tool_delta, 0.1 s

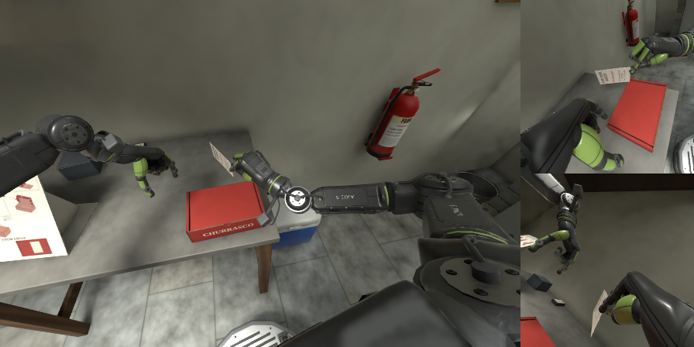R -84 416 428, -67 50 54, -39 -86 32, 0, tips 8 49 122, 19 41 122, 6 44 69, -10 41 61, -21 40 55. L -266 406 359, 18 97 -19, -43 -10 -90, 47, tips 15 -5 125, 15 -89 125, 7 -44 74, -10 -40 66, -21 -39 60. Base. Camera 624, 0 72 70, 100 0 0

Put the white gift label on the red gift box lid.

R540493488499508496501t506493503i497509503m500499502r500499503l500499502 L514493525493490515502t500502500i500499500m500500500r500500500l500500500 B500500500
